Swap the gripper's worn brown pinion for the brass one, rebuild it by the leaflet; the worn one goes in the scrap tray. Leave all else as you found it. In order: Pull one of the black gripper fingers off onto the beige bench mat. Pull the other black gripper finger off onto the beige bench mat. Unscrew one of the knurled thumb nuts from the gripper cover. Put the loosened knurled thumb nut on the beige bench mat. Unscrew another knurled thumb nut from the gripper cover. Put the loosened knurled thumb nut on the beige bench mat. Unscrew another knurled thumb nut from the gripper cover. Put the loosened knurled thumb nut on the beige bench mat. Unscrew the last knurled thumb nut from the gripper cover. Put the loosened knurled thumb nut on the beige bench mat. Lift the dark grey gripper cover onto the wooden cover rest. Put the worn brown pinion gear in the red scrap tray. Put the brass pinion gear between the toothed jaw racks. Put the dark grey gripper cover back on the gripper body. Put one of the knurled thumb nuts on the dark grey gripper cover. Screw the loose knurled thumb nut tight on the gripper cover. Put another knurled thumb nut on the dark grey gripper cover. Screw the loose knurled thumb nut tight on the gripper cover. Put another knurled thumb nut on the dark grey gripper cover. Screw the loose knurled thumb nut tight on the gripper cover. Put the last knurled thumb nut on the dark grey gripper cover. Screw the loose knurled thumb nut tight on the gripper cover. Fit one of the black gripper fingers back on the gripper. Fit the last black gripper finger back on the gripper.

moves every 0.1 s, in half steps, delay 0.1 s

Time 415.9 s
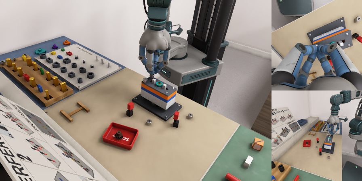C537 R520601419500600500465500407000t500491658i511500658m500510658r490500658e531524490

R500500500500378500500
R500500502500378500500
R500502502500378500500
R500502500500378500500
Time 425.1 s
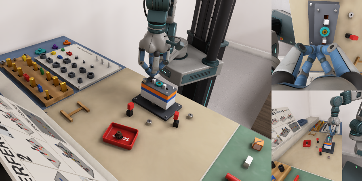C537 R520603419500600500400500504000t500491657i510500658m500509657r490500658e538524488

R500508500500624500500t500523485i465500473m500466474r536500473
R500508500500626500500t500524484i464500472m500465473r537500471
R500508500500626500500t500524483i463500471m500464472r537500470
R500508500500624500500t500525483i462500470m500464471r538500469e525500488
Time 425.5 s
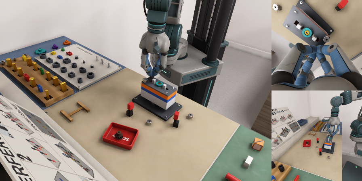C537 R520603419500600500441500581000t500491657i510500657m500509657r490500658e544524486

R500508500500616500500t500526482i462500469m500463470r539500468
R500508500500574500500t500526481i461500467m500462468r540500467
R500508500502530500500t500527481i460500467r541500466
Rt500527480i459500465m500460466r541500465
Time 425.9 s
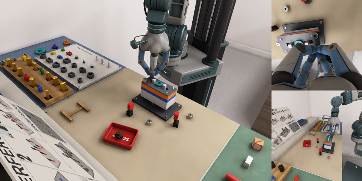C537 R520603419500600499512501599000t500491657i510500657m500509657r490500658e549524484

Rt500528479i459500464m500460465r542500463
R500504500500494500500t500529479i458500463m500459464
R500492500500452500500
R500480500500406500500
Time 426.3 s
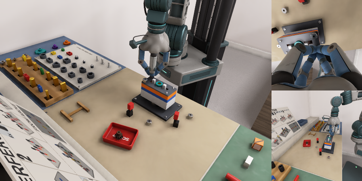C537 R520603419500600500512500599000t500491657i509500657m500509657r491500657e549524484

R498478500498382500500
R500490502500378500500t500528479r543500462
R500500500500378500500
R500502500500378498500
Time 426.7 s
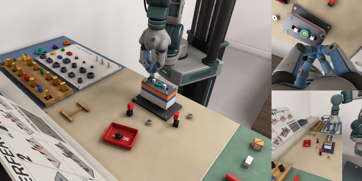C537 R519600420500600500440500580000t500492656i510500657m500508656r491500658e544524486

R498500500500378498500
R498500500500378500500
R500502500500378500500
R500502502500378500500t500523484i464500471m500465472r537500470
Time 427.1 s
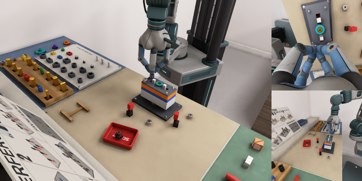C537 R519601419500600500400500502000t500492656i510500657m500508656r491500658e538524488

R500502500500378500500t500518488i471500479m500473480r530500478
R500500500500378500500t500512492i479500486m500481487r521500486
R500500500500378500500t500506496i488500492m500490493r512500492
R500500500500378500500t500500499i497500497m500498498r504500497
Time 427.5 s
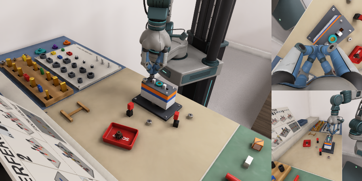C537 R520601419500600500436499423000t500491656i510500658m500508657r490500658e532524490

R500502500502378500500m500498498r504500497
R500502500502378500500
R500502500500378500500i495500498
R500500500500378500500
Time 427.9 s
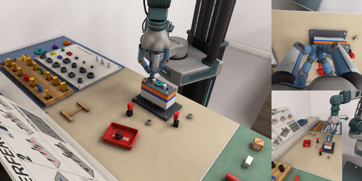C537 R520601419500600500520500402002t500489656i512500657m500510656r488500658e528523490

R500500500500378500500
R500500500500378500500
R500502502500378500500r505500498
R500502500500378500500
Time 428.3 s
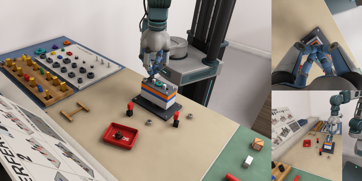C537 R520601419500600500589500454002t500489656i512500658m500510656r488500657e525523490

R500500500500378500500
R500500500500378500500
R500500500500378500500
R500502500500386500500
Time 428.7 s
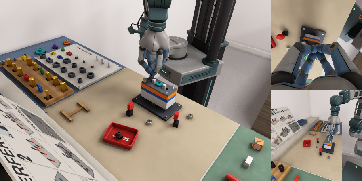C537 R520601419500600500591500541002t500489656i512500658m500510656r488500658e522523490

R500512500500426500500
R500518500500480500500
R498516500500546500500
R498506500500596500500
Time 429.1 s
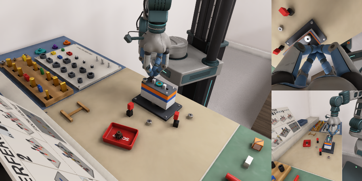C537 R520604419500600500558500582002t500489656i512500658m500510656r488500658e521523490

R500506500500620500500t500513493i479500487m500481489r521500487
R500506500500624500500t500523485i464500473m500466475r536500473
R500506500500624500500t500528479i458500463m500460465r543500462
R498506500500626500500t500528480i459500464m500460465r542500464
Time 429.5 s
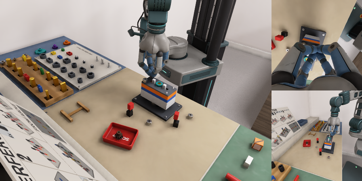C537 R520604419500600500598500518000t500491656i510500657m500509656r490500657e523523490

R500506500500626500500
R500506500500624500500m500459465
R500506500502624500500
R500506500502626500500i459500465
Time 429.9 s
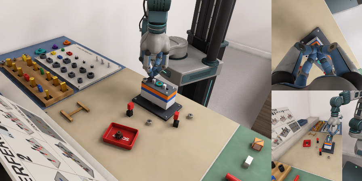C537 R520604419500600499576500435000t500491656i509500656m500509656r491500656e525523490

R500506500500626500500t500529480r542500464
R500506500500624500500
R500506500500624498500i458500464
R500506500500624498500
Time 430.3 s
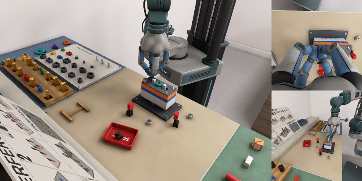C537 R520604419499600500496499400000t500491656i509500657m500509656r491500657e528523490

R500506500500624500500
R500506500500624500500
R500506500500626500500
R498506500500626500500
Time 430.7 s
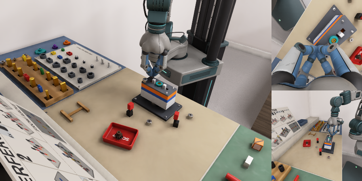C537 R520604420500600500420500440000t500491656i509500657m500509656r491500657e533524489

R498508500500624500500
R498508500500624500500
R500506500500626500500
R500506500500626500500
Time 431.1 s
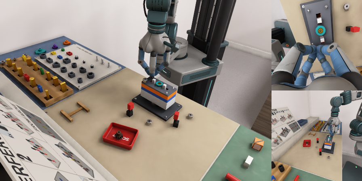C537 R520604420500600500403500525000t500491656i509500657m500509656r491500657e539524488

R500506500500624500500e523500490
R498508500500624500500
R498506500500624500500
R498506500500618500500
